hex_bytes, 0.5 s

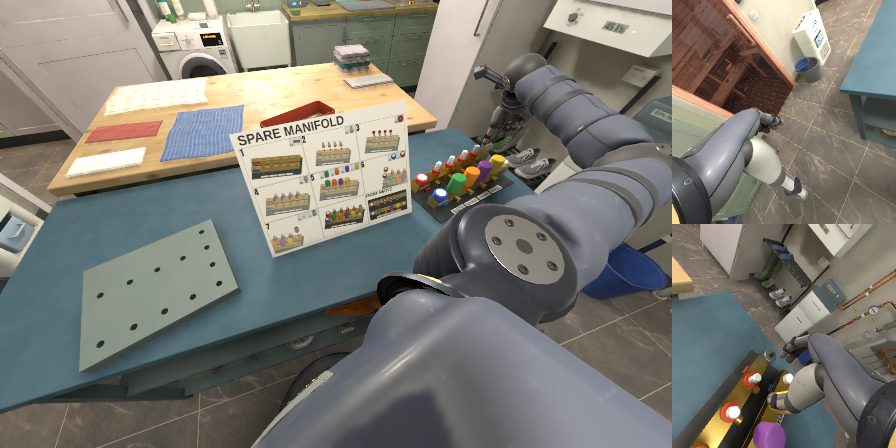R 487 384 639, 0 100 1, 79 0 61, 58, tips 14 10 125, 24 83 126, 6 83 126, -9 40 66, -22 39 59. L -568 286 -298, 0 100 0, 96 0 -27, 96, tips 15 12 123, 21 -106 124, 4 -106 125, -12 -107 122, -28 -104 102. Base. Head -45 52. Camera 525, 0 79 61, 100 0 0

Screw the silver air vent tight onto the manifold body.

6983A15C78008008005F4800800800800800800800800800800800800800800800800800800800800800000800800800800800800800800800800800800800800800800800800800800
